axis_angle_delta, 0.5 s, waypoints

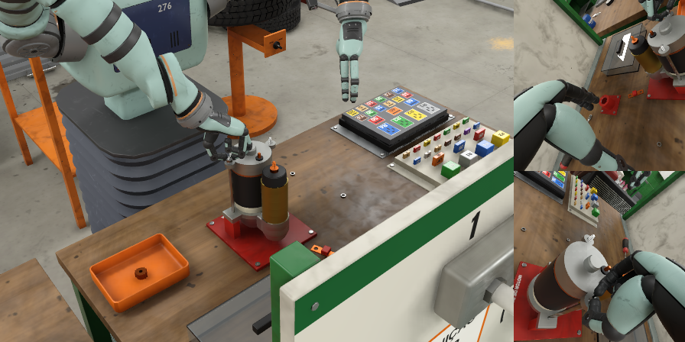R 422 -48 181, 1 0 -100, 54 84 0, 2, tips 14 28 90, 15 46 92, 6 38 52. L 443 212 252, 0 0 -100, -77 64 0, 81, tips 13 10 103, 18 -89 104, 3 -90 105. Base. Camera 1133 -520 795, -64 48 -60, 62 79 -3

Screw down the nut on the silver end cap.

right position: 0.0 -0.2 -0.1; rotation: 0.00 0.00 -1.00 60.9; gripper: 0.0; thumb: 0.1 0.8 -0.4; index: 0.1 -0.8 -0.4; middle: 0.0 -0.1 0.1
left position: 0.0 0.1 0.0; thumb: 0.0 0.0 0.0; index: 0.0 0.0 0.0; middle: 0.0 0.0 0.0
base: 0.0 0.0 0.0
